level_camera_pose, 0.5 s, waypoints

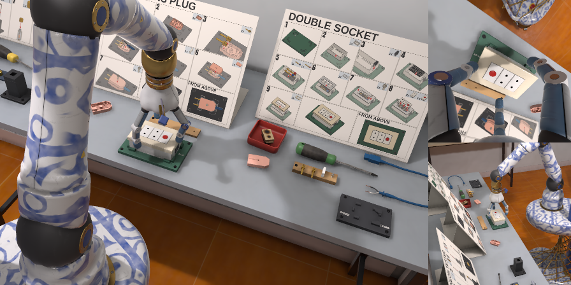R -69 731 763, 0 100 -1, -94 0 34, 102, tips 0 -50 146, 54 30 149, -57 32 148. Base. Camera 798, 6 70 71, 100 -9 0
R483683441500600499406500534102t500500500i500500500m500500500 B500500500

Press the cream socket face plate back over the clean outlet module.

R485685440501600500406501534096t500501501i500500497m512494499
